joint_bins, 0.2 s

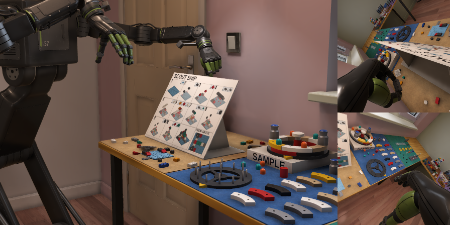R joints 75 43 -57 117 -125 99 -120, 492 -164 347, 0 0 -100, 100 0 0, 96, tips 15 -12 123, 21 106 124, 4 106 125, -13 107 122, -28 104 102. L joints 69 62 -66 69 109 -59 -62, 576 402 240, 19 4 -98, -56 82 -8, 15, tips 15 -27 124, 16 -68 125, 7 -45 63, -10 -43 56, -22 -41 51. Torso joints 470. Base. Camera 1265 -1253 416, -47 87 -17, 88 47 -1

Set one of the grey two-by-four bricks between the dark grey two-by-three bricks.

128 128 128 128 128 128 128 255 128 128 128 128 128 128 128 128 128 128 128 128 128 128 128 136 130 132 151 125 121 148 1 128 131 129 128 125 129 128 128 127 128 128 128 128 127 128 128 128 128 128
